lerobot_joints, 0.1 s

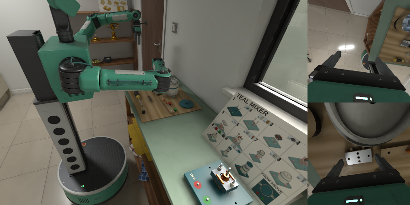R joints 83 10 -94 83 84 -84 73, 591 51 45, 0 0 -100, 1 -100 0, 100. L joints 133 65 -119 95 108 -98 27, 553 459 313, 0 0 -100, 0 -100 0, 110. Torso joints 603. Base. Camera 183 -943 647, 30 77 -57, 94 -35 3
{"right_j1.pos": 83.1, "right_j2.pos": 9.9, "right_j3.pos": -93.7, "right_j4.pos": 83.1, "right_j5.pos": 83.5, "right_j6.pos": -83.9, "right_j7.pos": 73.4, "right_grip.pos": 91, "left_j1.pos": 132.7, "left_j2.pos": 64.7, "left_j3.pos": -119.4, "left_j4.pos": 94.7, "left_j5.pos": 107.8, "left_j6.pos": -98.5, "left_j7.pos": 26.7, "left_grip.pos": 100, "t1.pos": 603.2, "forward.pos": 0.0, "left.pos": 0.0, "turn_left.pos": 0.0}

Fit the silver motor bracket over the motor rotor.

{"right_j1.pos": 81.8, "right_j2.pos": 9.8, "right_j3.pos": -94.3, "right_j4.pos": 82.6, "right_j5.pos": 82.3, "right_j6.pos": -82.9, "right_j7.pos": 73.2, "right_grip.pos": 91, "left_j1.pos": 132.7, "left_j2.pos": 64.7, "left_j3.pos": -119.4, "left_j4.pos": 94.7, "left_j5.pos": 107.8, "left_j6.pos": -98.5, "left_j7.pos": 26.7, "left_grip.pos": 100, "t1.pos": 603.2, "forward.pos": 0.0, "left.pos": 0.0, "turn_left.pos": 0.0}
